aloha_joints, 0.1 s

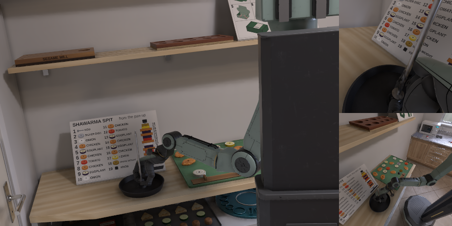R joints -58 16 84 9 -58 20, 361 574 895, -25 27 -93, 73 69 0, 9, tips 22 36 128, 24 75 131, 8 53 77, -13 50 68. Torso joints 748. Base. Camera -1034 226 1617, 95 13 -28, 11 -99 -9
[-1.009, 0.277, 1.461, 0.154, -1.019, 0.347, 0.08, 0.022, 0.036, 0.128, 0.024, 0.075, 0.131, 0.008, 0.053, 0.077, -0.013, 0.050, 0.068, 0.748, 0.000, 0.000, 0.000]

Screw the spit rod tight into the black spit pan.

[-1.079, 0.253, 1.496, -0.072, -1.027, 0.680, 0.00, 0.023, 0.044, 0.124, 0.026, 0.064, 0.126, 0.008, 0.053, 0.077, -0.013, 0.052, 0.067, 0.748, 0.000, 0.000, 0.000]
